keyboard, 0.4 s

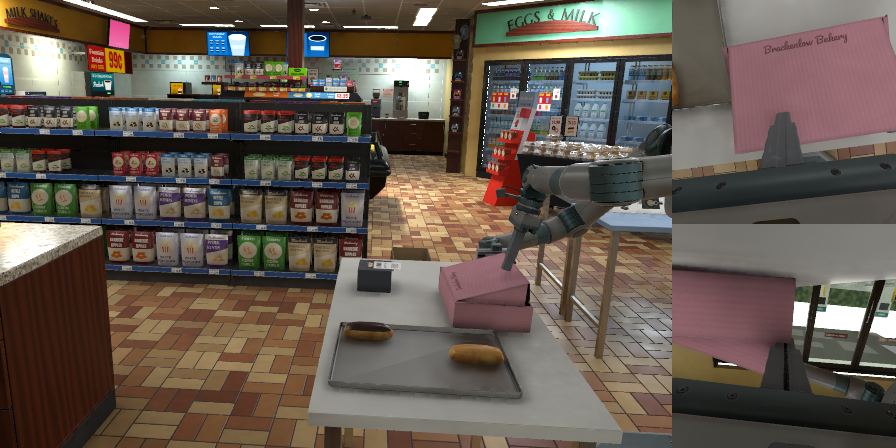R 555 537 1710, -7 -2 -100, 100 -6 -7, 3. L 498 470 1519, -24 97 2, 8 0 100, 0. Base. Camera 630, 0 23 97, 100 -2 0

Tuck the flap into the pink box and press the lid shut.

R> f1 w1
